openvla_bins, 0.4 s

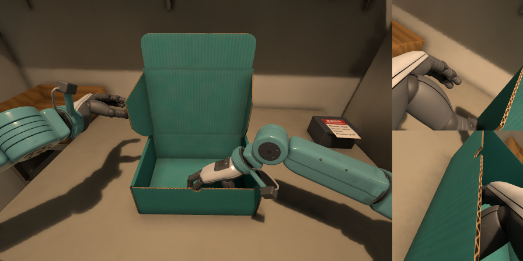R 46 179 502, -1 81 59, -98 -13 16, 96, tips 15 -9 124, 20 99 126, 4 108 124. L -183 -60 485, 74 -2 67, 60 46 -65, 63, tips 14 -12 125, 21 -88 125, 4 -93 125. Base. Head 0 36. Camera 452, 0 -81 -58

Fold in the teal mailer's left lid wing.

128 128 128 128 128 128 221 128 128 128 128 128 128 128 128 128 158 122 136 128 176 163 138 128 125 128 128 133 128 128 133 128 128 128 128 128 128
